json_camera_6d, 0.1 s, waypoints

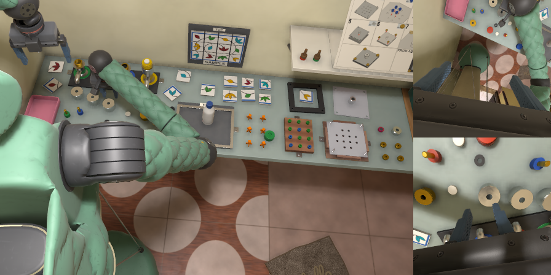R -402 -180 1559, -5 47 88, -100 -9 -1, 39. L -456 -225 1065, -6 48 88, 99 -6 10, 110. Camera 2200, 6 -48 -88
{"right": {"position": [-0.402, -0.180, 1.559], "rotation": [-0.076, 0.876, -0.477, -0.996, -0.092, -0.011], "gripper": 0.039}, "left": {"position": [-0.456, -0.225, 1.065], "rotation": [-0.106, -0.875, 0.472, 0.992, -0.065, 0.104], "gripper": 0.110}}

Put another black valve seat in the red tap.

{"right": {"position": [-0.421, -0.101, 1.558], "rotation": [-0.076, 0.874, -0.480, -0.995, -0.094, -0.014], "gripper": 0.039}, "left": {"position": [-0.456, -0.225, 1.065], "rotation": [-0.106, -0.876, 0.471, 0.993, -0.065, 0.103], "gripper": 0.110}}
